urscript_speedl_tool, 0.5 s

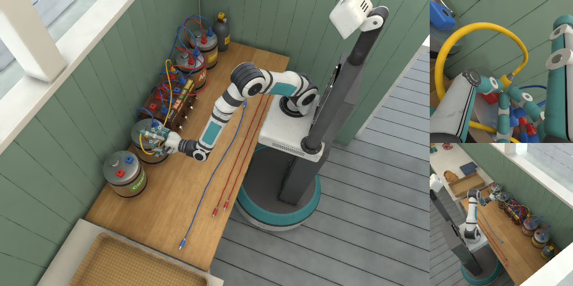R -296 1175 739, -95 2 32, 32 -7 94, 14, tips 0 -10 139, 101 -32 139, 10 15 144, -6 16 144, -110 -40 129. Base. Camera 1395, 0 86 51, 100 0 0

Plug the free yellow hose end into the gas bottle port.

speedl(in_tool([0.000, 0.000, 0.000, 0.00, 0.00, 0.00]), a=5)
rq_move(193)
set_thumb([0.000, 0.002, 0.009])
set_index([0.000, 0.000, 0.000])
set_middle([0.002, 0.003, 0.000])
set_ring([-0.015, 0.015, -0.006])
set_little([-0.009, 0.014, -0.002])
set_base([0.000, 0.000, 0.000])
